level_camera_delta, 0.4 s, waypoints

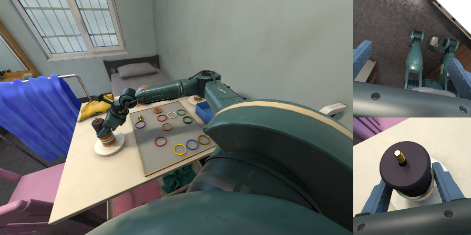R -325 381 359, -70 70 -12, -17 0 99, 57. L -391 148 -48, 0 100 0, 65 0 76, 110. Base. Head -50 41. Camera 491, 0 65 76, 100 0 0

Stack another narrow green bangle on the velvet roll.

R500501500500500499512 L500500500 B500500500 E500500
